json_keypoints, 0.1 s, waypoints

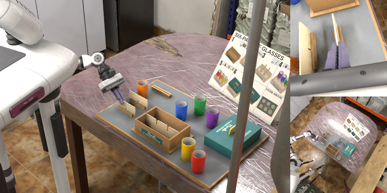R 636 -89 71, -19 -69 -69, -97 25 1, 3. Base. Camera -666 -967 1175, 71 41 -57, 50 -87 -1
{"arm": {"points": [658.1, -5.9, 154.2, 646.6, -92.2, 70.8, 624.6, -86.4, 71.0]}, "base": [0.0, 0.0, 0.000]}

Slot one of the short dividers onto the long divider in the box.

{"arm": {"points": [657.8, -6.0, 174.4, 645.3, -91.8, 90.8, 625.9, -86.7, 90.9]}, "base": [0.2, -0.3, 0.000]}
